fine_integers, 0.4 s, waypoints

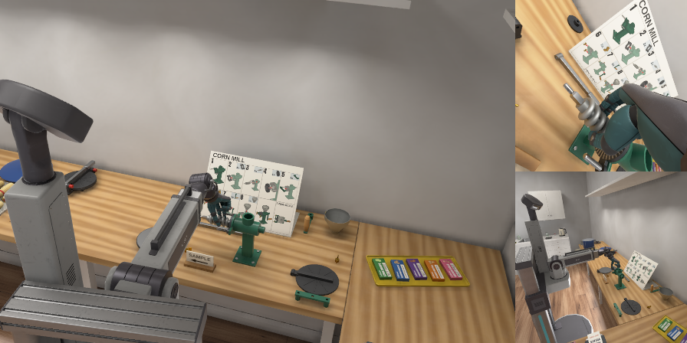R 629 -111 153, -19 -28 -94, 97 -16 -15, 33, tips 15 23 122, 24 71 123, 7 72 123, -8 28 65, -17 31 56. Base. Camera -878 -368 1285, 86 7 -51, 11 -99 5
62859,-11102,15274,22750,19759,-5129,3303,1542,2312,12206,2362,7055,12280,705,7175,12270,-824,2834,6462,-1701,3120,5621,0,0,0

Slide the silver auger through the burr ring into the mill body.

62750,-12037,15434,22746,19753,-5130,1832,1809,5410,10984,2162,5384,11894,601,5500,11673,-838,2842,6310,-1662,3120,5691,-6,-4,1
